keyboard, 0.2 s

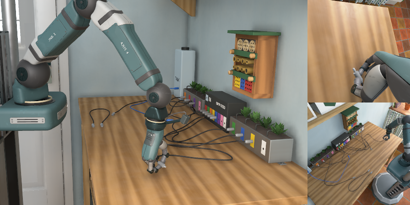R 31 456 1089, 33 81 48, -59 58 -57, 1, tips 17 35 106, 19 57 107, 7 44 63. Base. Camera 479, 0 22 97, 100 -2 0

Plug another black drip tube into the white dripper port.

> a1 k2 q13 l6 x1
